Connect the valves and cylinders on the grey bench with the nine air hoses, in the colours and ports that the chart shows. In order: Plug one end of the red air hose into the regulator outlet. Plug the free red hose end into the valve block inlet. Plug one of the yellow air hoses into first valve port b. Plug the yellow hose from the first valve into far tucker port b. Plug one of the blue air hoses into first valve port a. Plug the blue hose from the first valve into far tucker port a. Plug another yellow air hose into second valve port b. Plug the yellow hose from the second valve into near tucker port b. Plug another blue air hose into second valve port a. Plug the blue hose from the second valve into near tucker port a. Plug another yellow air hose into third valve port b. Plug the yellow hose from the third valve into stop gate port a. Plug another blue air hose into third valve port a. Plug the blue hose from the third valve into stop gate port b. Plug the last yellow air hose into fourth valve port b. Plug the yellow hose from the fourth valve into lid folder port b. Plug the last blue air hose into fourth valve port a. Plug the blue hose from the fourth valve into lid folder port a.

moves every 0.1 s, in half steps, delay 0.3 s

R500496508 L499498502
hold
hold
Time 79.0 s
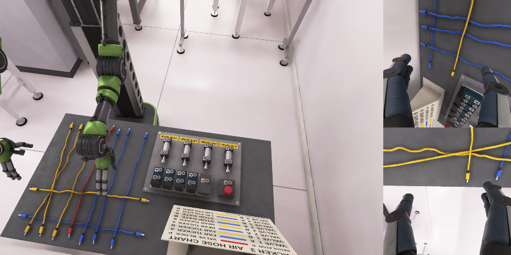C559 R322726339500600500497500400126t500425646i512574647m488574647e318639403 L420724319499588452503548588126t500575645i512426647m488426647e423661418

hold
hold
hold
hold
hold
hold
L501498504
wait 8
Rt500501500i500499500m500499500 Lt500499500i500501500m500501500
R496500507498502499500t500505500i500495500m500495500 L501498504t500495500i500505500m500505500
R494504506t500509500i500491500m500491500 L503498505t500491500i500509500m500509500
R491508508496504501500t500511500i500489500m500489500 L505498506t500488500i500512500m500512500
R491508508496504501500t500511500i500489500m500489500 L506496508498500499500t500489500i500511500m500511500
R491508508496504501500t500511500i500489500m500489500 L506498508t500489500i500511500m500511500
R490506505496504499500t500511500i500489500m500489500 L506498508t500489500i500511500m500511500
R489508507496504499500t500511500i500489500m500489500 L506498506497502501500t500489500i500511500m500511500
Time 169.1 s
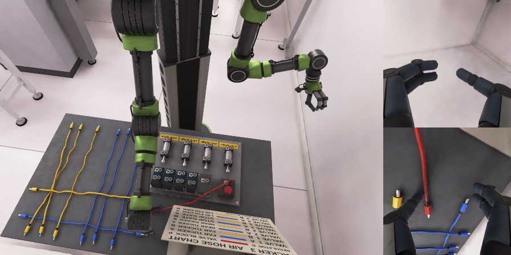C559 R459760285505598483528483406095t500443646i512556647m488555647e462676360 L654706399518547414503588548031t500524629i512476630m488476630e560686445

R495448517490456499500
R496464513492464500500
R497480510496478501500
hold
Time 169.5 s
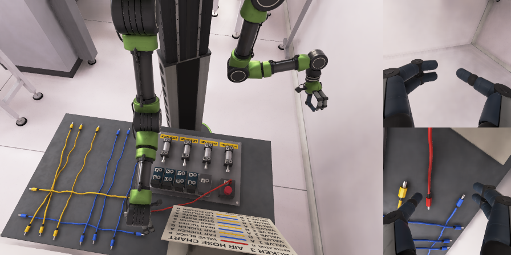C559 R458752287509598480543479412095t500443646i512556647m488556647e463679367 L654706399518547414503588548031t500524629i512476630m488476630e560686445

hold
hold
hold
R496510505504508501500t500504500i500495500m500495500
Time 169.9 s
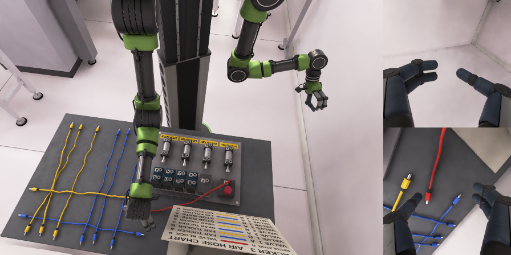C559 R458750288510597479551477417095t500443646i512556647m488556647e463680370 L654707399518547414503588548031t500524629i512476630m488476630e560686445

R491520508508516502500t500508500i500491500m500491500
R488526513513524504500t500511500i500488499m500488499
R483526514515526505500t500511496i500488494m500488494
R483522516515520505500t500511491i500487489m500488489
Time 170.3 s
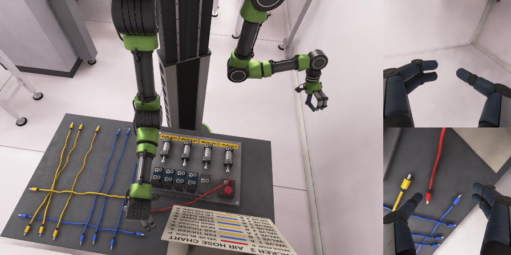C559 R458751288509598481548479415089t500446646i512552646m488552647e463680369 L654706400518547414503588548031t500524629i512476630m488476630e560686445

R483520516513512504500t500513486i500487486m500487486
R482520517513508504500t500512487i500489489m500489489
R484520516513508506500t500512492i500490494m500489494
R485526514515518505500t500511496i500490498m500490498
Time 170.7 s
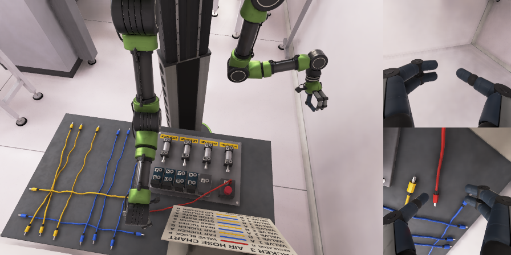C559 R455755290505599488538487409057t500461638i512535637m488535637e462678365 L654707399518547414503588548031t500524629i512476630m488476630e560686445

R488532511515528505500t500509499i500489500m500489500
R491536508511534504500i500495500m500495500
R496538505510534503500t500505500i500495500m500495500
R499538504t500502499i500498499m500498499
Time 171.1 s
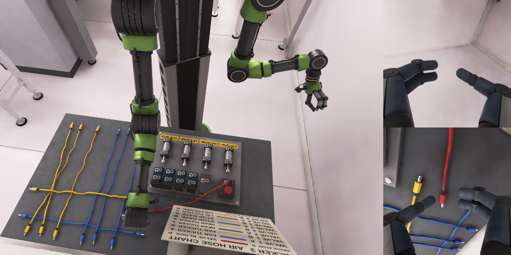C559 R453760293501600496531496405031t500475630i512523631m488523631e461676360 L654706400518547414503588548031t500524629i512476630m488476630e560686445

R499534502502514501500t500505497i500495498m500495498
R499524502t500502499i500499499m500499499
R499514502t500504499i500497499m500497499
Rt500499501i500500501m500500501
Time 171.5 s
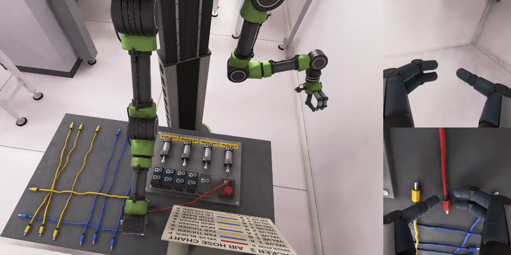C559 R452766293499600500516500401022t500479629i512519630m488518630e460672353 L654706399518547414503588548031t500524629i512476630m488476630e560686445

R499500502t500502499i500498499m500497499
Rt500507497i500494498m500494498
Rt500512493i500490495m500490495
R499498502t500513492i500489495m500489495
